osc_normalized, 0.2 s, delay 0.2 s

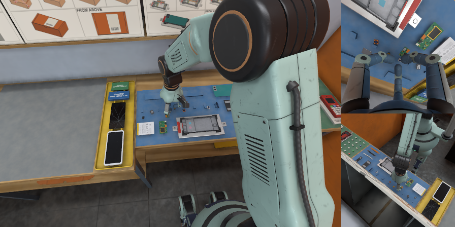R 455 156 874, -1 0 -100, -4 100 0, 15, tips 0 -16 133, 14 8 133, -13 8 133. Base. Camera 42 203 1488, 53 -6 -85, -10 -99 0

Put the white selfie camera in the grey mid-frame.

[0.042, 0.042, 0.000, 0.000, 0.000, 0.000, 0.78, 0.000, 0.000, 0.000, 0.000, 0.000, 0.000, 0.000, 0.000, 0.000, 0.000, 0.000, 0.000]
